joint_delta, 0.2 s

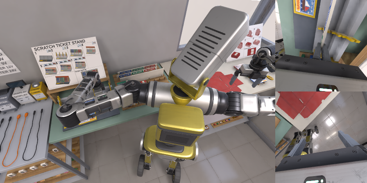R joints 25 104 -5 125 -67 99 -147, 286 -373 276, 0 0 -100, 0 -100 0, 110. L joints 87 132 -96 129 84 -77 -62, 169 500 119, 9 5 -99, 86 51 11, 6. Torso joints 455. Base. Camera -371 97 852, 64 16 -75, 20 -98 -3

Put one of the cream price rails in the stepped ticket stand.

R494502509498503502500500 L499538500417520515381494 T498 B500500500
